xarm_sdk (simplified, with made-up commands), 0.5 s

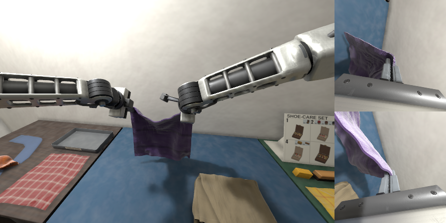R 557 -103 1150, 75 -14 -64, 63 -13 77, 3. L 605 150 1149, 75 -14 -64, 63 -13 77, 3. Base. Head -2 28. Camera 131 -3 1384, 88 -3 -47, -4 -100 0
right.set_servo_cartesian([556.7, -103.3, 1150.0, 130.0, -0.3, 79.1])
right.set_gripper_position(22)
left.set_servo_cartesian([604.7, 149.6, 1148.7, 130.0, -0.3, 79.0])
left.set_gripper_position(23)
base.move(0.0, 0.0, 0.0)
head.move(-2.0, 28.0)

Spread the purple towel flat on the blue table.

right.set_servo_cartesian([556.9, -103.1, 1149.9, 129.9, -0.3, 79.1])
right.set_gripper_position(0)
left.set_servo_cartesian([604.6, 149.7, 1148.9, 129.9, -0.1, 79.1])
left.set_gripper_position(2)
